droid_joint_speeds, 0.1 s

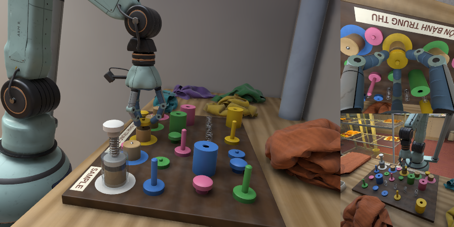R joints 16 -10 121 4 58 -78, 312 -85 83, 0 1 -100, 50 87 1, 36, tips 0 -26 146, 23 13 146, -23 13 146. Torso joints 146. Base. Camera 368 -687 297, 3 95 -31, 100 -2 4

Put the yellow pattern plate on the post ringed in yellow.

[-0.02, 0.04, 0.04, 0.00, -0.09, 0.01, 0.85, 0.000, 0.000, 0.000, 0.000, 0.000, 0.000, 0.000, 0.000, 0.000, 0.000, 0.000, 0.000, 0.00]
